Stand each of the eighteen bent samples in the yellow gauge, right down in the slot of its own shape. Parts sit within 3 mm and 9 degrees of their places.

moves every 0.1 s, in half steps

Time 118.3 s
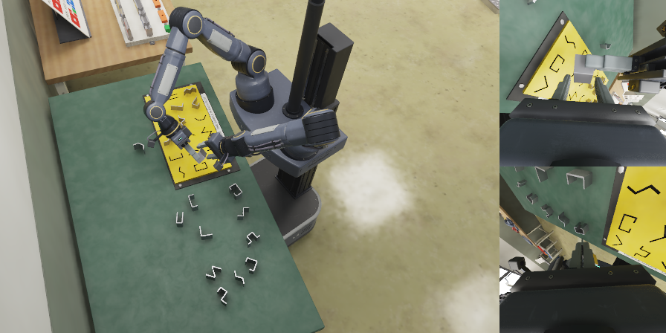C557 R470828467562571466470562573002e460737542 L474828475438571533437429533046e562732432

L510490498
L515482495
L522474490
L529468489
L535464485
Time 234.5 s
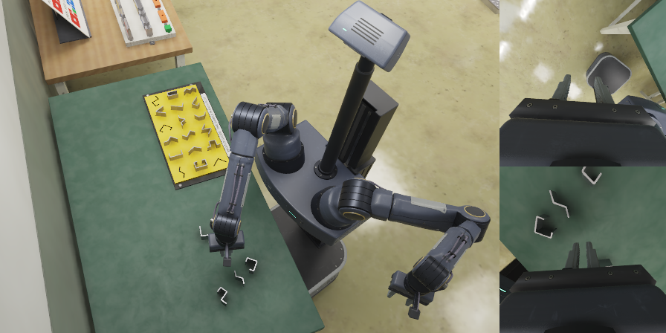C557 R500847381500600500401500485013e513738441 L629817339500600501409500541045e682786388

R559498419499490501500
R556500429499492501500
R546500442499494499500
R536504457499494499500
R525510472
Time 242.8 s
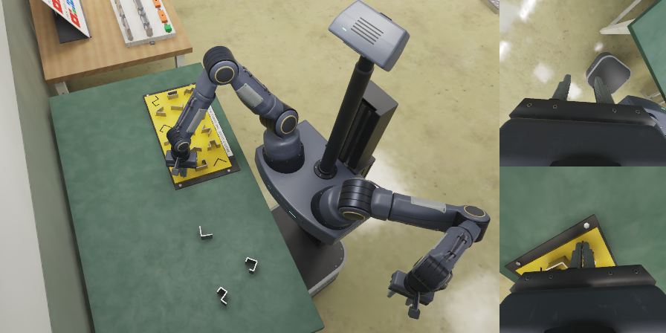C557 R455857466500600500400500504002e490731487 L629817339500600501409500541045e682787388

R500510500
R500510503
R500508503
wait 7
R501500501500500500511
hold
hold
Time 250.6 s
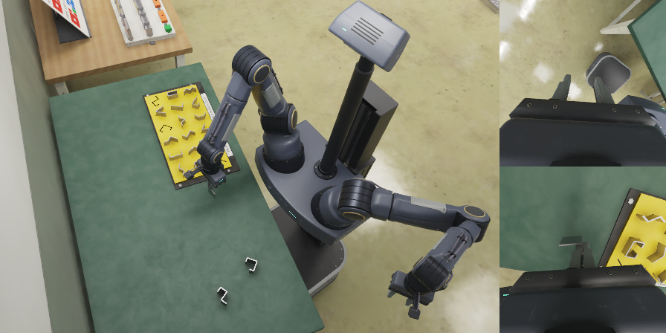C557 R483845448500600500439500579002e513720478 L629817339500600501409500541045e682787388

R508498551500538500500
R508498551500538500500
R510500552501538499500e515492516
R509500553501538499500
R507500552501538501500
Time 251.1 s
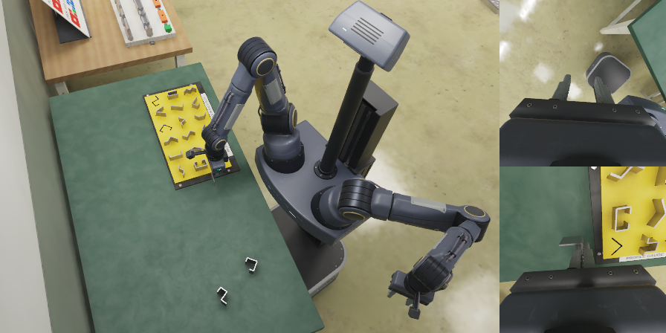C557 R486845462500600500471500596002e517717484 L629817339500600501409500541045e682787388

R508500551501538501500
R510500552500538500500
R509500553500538500500
R507500552500538500500
R507498549500538500500
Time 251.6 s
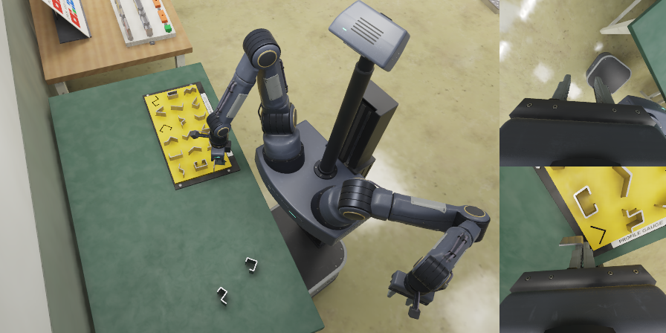C557 R489845476500600500508500600002e520716491 L629817339500600501409500541045e682787388

R508500548500534500500
R508502542500530500500
R506506535501526499500
R503518527503520500500
R501530520501514501500
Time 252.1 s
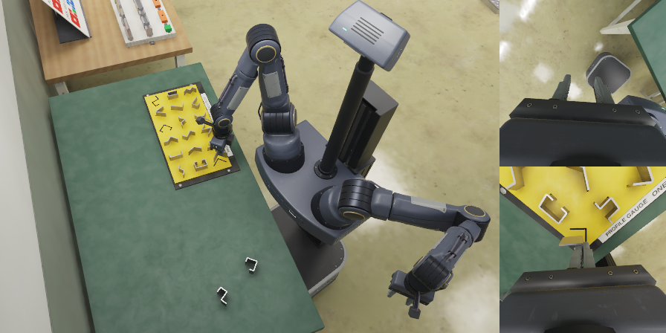C557 R491846486500600500533500594002e520716494 L629817340500600501409500541045e682787388

R502534513500508500500
R500534508500506500500
R499526504
R500514503
R501504501
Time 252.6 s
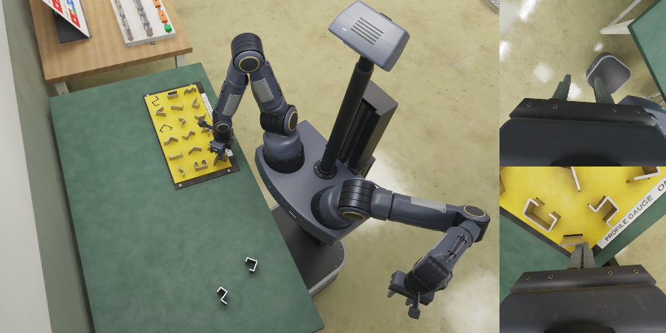C557 R491854488500600501539499592002e509720489 L629817339500600501409500541045e682787388

hold
hold
hold
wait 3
R499500501499500499500
R497500500
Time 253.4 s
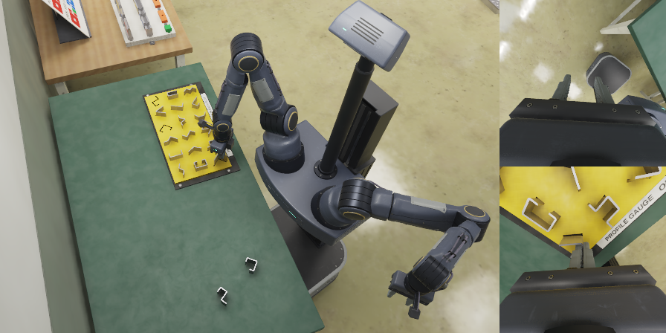C557 R491854488500600500539500592002e509720490 L629817339500600501409500541045e682787388

R497502500
R499504501
R500506503
R499508501
R499510501
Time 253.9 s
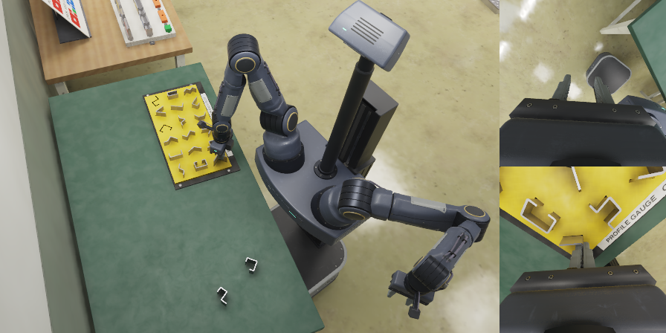C557 R491856488500600500539500592002e507721490 L629817339500600501409500541045e682787388

R500510503
R501510501
R500512500
R499508501
hold
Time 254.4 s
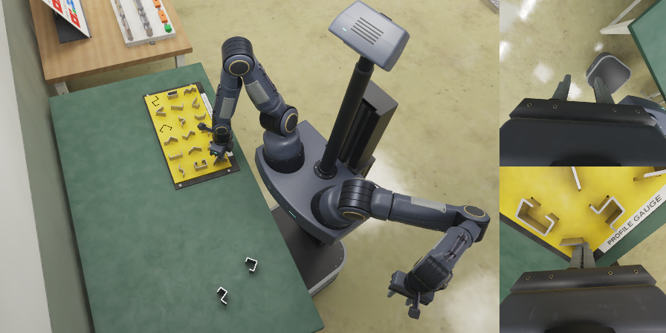C557 R491859488500600500539500592002e502723489 L629817339500600501409500541045e682787388

hold
R501500501499500501511
hold
hold
hold
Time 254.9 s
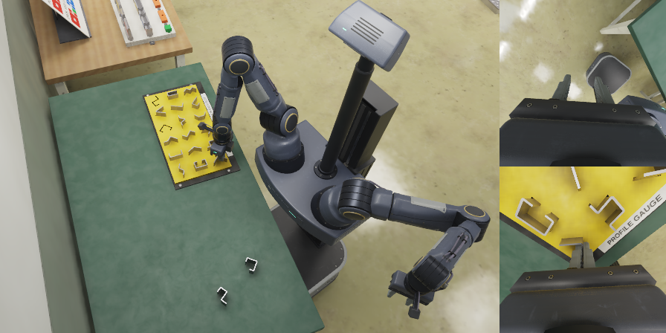C557 R491859488500600500539501592006e503723489 L629817339500600501409500541045e682787388

hold
hold
R499498501
R499488501
R500476500
R505460488
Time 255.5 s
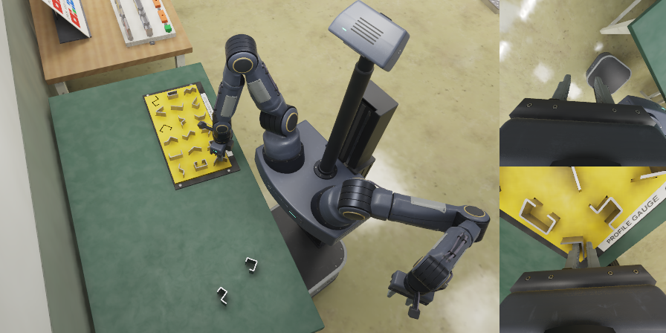C557 R491856488500600499539501592013e506721490 L629817339500600501409500541045e682787388

R510452471
R517458445
R524470425501498499500
R529484408
R531496399
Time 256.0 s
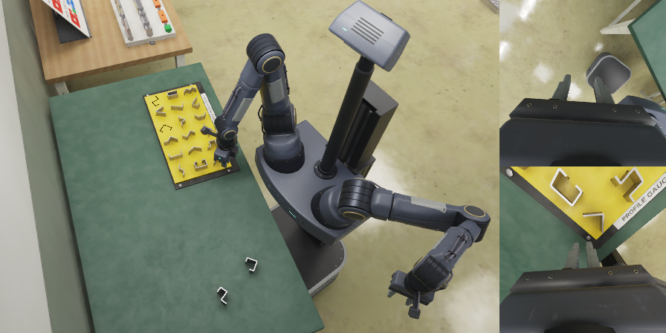C557 R495847474500600500538500592013e523716483 L629817339500600500409500541045e682787388

R533500395499498499500
R533500395
R534500393497498500500
R535500392
R534500393499498499500
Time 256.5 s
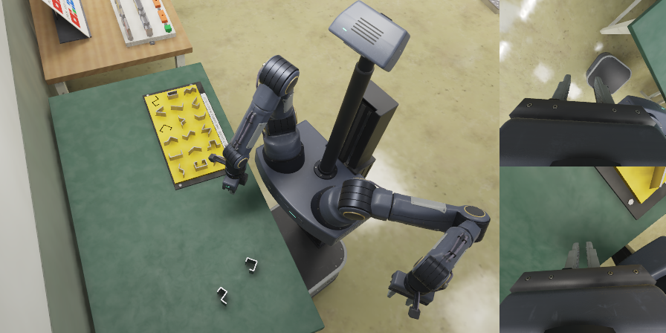C557 R504846442499600500537500593013e533719465 L629817339500600500409500541045e682787388

R533500398499498499500
R533500395499498499500
R534500396499498499500
R533500395
R533500395499498499500
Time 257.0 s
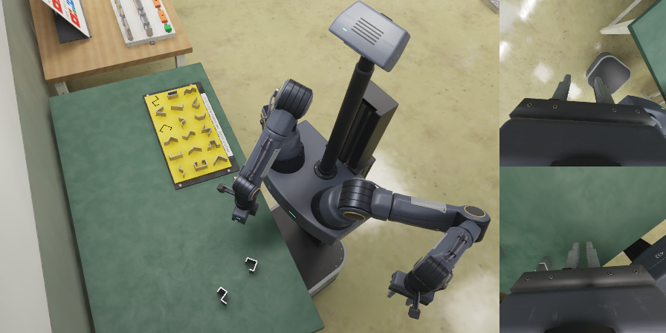C557 R513846412500600501535500594013e543725449 L629817339500600500409500541045e682787388

R532500402
R530500403497498500500
R525500418
R522502431500498500500
R516508450
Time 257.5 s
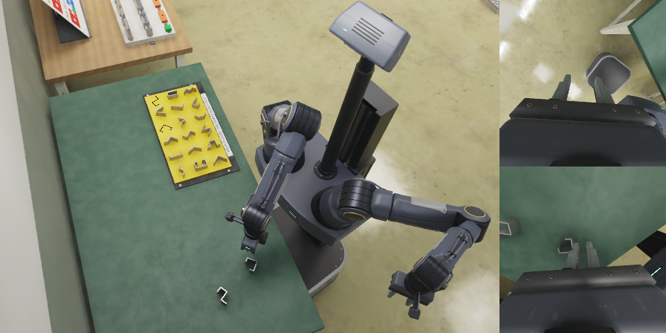C557 R521847388500600501534500594013e549734438 L629817339500600500409500541045e682787388

R511514464
R507520480
R504524490
R501518496
R500510500
